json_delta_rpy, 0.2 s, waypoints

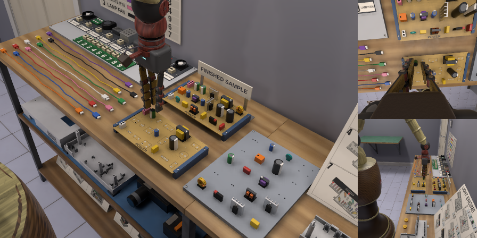R 607 48 64, 0 0 -100, -15 -99 0, 21. Camera 45 -475 668, 60 47 -65, 62 -78 1

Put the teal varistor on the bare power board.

{"arm": {"position": {"x": 10.6, "y": -42.3, "z": 11.6}, "rotation": {"roll": -0.1, "pitch": 0.0, "yaw": -11.0}}}
